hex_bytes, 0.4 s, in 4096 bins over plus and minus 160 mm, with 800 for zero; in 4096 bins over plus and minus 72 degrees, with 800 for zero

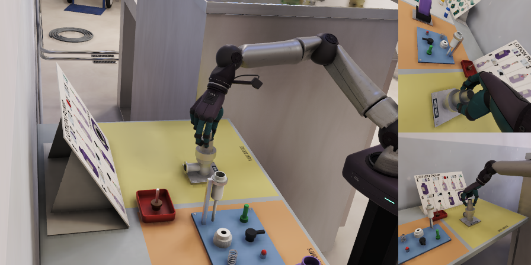R 105 702 1247, 0 100 0, -45 0 -89, 29, tips 15 26 124, 23 70 125, 5 70 125, -10 43 56, -22 42 50. Base. Camera 821, 6 48 88, 99 -11 0

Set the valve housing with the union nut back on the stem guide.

7FC7FD84D8038006BBD9C800800800800800800800800800800800800800800800800800800
